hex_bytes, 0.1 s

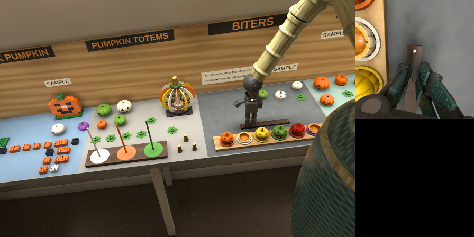R 240 1021 1062, 0 100 0, 17 0 99, 16. Base. Camera 1054, -8 67 74, 99 12 0

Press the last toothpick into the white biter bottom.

800800800800800800FDB800800800
